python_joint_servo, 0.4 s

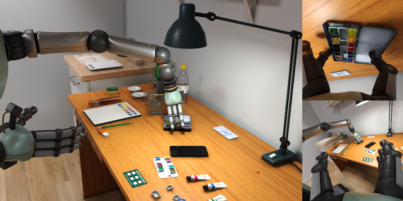R joints 38 47 -8 96 -72 36 154, 568 -177 1058, 17 98 -7, 96 -18 -23, 126, tips 0 -75 145, 23 74 147, 0 74 147, -23 74 147. L joints 93 40 -111 41 -65 12 21, 710 506 782, 24 5 -97, -26 96 -1, 91, tips 0 52 145, 23 -99 132, 0 -57 146, -23 -100 131. Torso joints 611. Camera 983 -681 1375, -30 87 -38, 94 33 1
right.servo_j([0.671, 0.818, -0.132, 1.679, -1.252, 0.626, 2.680])
right.gripper.move(0.126)
right.move_thumb(0.000, -0.075, 0.145)
right.move_index(0.023, 0.074, 0.147)
right.move_middle(0.000, 0.074, 0.147)
right.move_ring(-0.023, 0.074, 0.147)
left.servo_j([1.616, 0.701, -1.933, 0.713, -1.127, 0.203, 0.361])
left.gripper.move(0.091)
left.move_thumb(0.000, 0.052, 0.145)
left.move_index(0.023, -0.099, 0.132)
left.move_middle(0.000, -0.057, 0.146)
left.move_ring(-0.023, -0.100, 0.131)
torso.move(0.611)

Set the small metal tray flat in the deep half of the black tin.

right.servo_j([0.670, 0.818, -0.131, 1.680, -1.252, 0.626, 2.680])
left.servo_j([1.629, 0.701, -1.933, 0.713, -1.140, 0.203, 0.358])
left.move_index(0.023, -0.102, 0.130)
left.move_middle(0.000, -0.055, 0.146)
left.move_ring(-0.023, -0.103, 0.129)
